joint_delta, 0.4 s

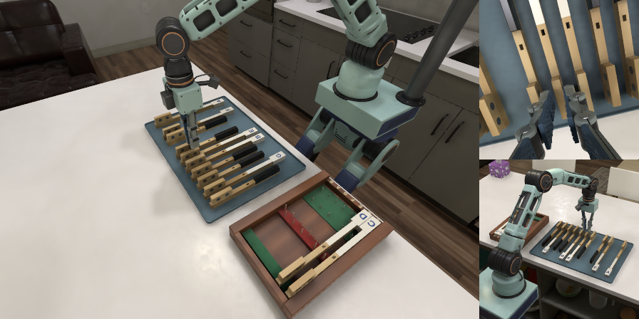R joints -3 42 -17 77 13 63 -18, 612 -76 87, 0 1 -100, -5 100 1, 15. Torso joints 356. Base. Camera 770 459 562, -35 -60 -72, -86 51 -1

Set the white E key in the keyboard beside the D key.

R499502500504500493501500 B500500500
